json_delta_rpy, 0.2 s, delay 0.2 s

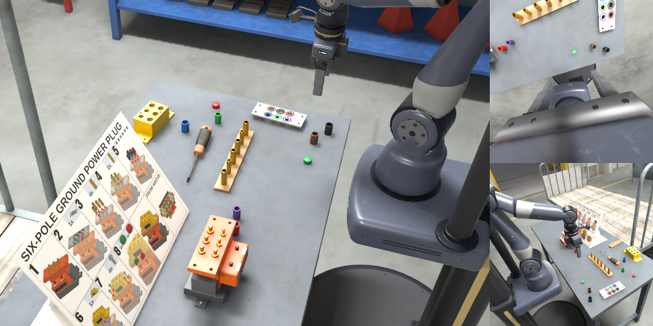R 295 -78 1094, 0 0 -100, -2 -100 0, 76. Base. Camera 187 1100 1893, 17 -72 -68, -96 -27 4

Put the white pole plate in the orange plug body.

{"arm": {"position": {"x": 20.4, "y": -27.2, "z": -33.1}, "rotation": {"roll": 0.0, "pitch": -0.1, "yaw": -0.7}}}
